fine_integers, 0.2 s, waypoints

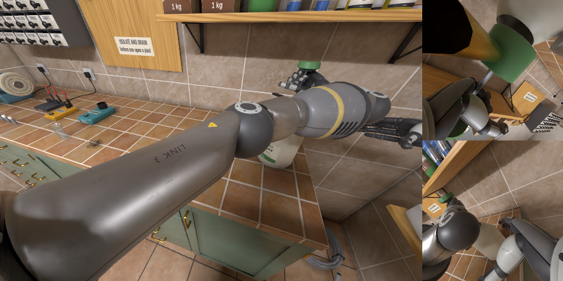R 603 -251 242, -14 92 -36, 97 6 -23, 81, tips 13 -31 89, 18 110 90, 4 111 91, -10 111 87, -26 105 70. L 710 -35 309, 1 98 18, -100 0 6, 7, tips 13 -6 104, 6 -17 68, 4 -35 56, -8 -32 49, -17 -34 45. Camera 225 27 442, 73 24 -64, 32 -95 0
60301,-25058,24201,-14884,-13623,-7671,8060,1298,-3116,8932,1787,11012,8975,373,11073,9052,-1037,11100,8747,-2569,10485,7026,70965,-3464,30911,-10492,11180,13296,730,1273,-606,10442,635,-1706,6808,378,-3487,5566,-833,-3192,4937,-1692,-3412,4479

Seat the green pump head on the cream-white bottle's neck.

60324,-25059,24152,-14887,-13617,-7664,8060,1214,-3061,8979,1782,10970,8999,378,11074,9046,-1050,11058,8781,-2563,10591,6944,71007,-3458,30872,-10510,11193,13280,703,1300,-661,10394,631,-1608,6718,386,-3484,5599,-856,-3176,4857,-1892,-3212,5079
